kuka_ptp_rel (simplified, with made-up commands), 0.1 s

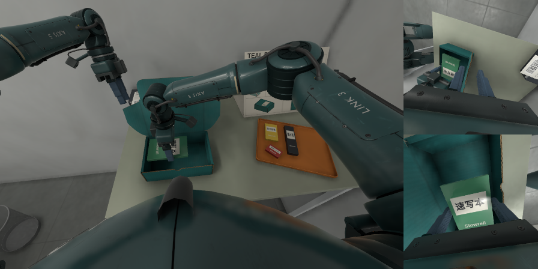R joints 92 0 -110 79 -84 71 -12, 439 63 102, 0 -1 -100, -100 0 0, 90. L joints 98 23 -104 46 -63 100 -64, 566 205 230, -29 -14 -95, 96 3 -29, 30. Torso joints 445. Base. Head -7 50. Camera 106 -9 549, 64 -8 -76, -12 -99 0

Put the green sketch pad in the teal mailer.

R: PTP_REL {A1 -1.96, A2 -0.62, A3 -1.12, A4 -1.31, A5 -1.28, A6 -1.39, A7 -0.21}
R: GRIP(86.8)
L: PTP_REL {A1 -0.04, A2 -0.11, A3 0.00, A4 -0.22, A5 0.00, A6 0.05, A7 -0.10}
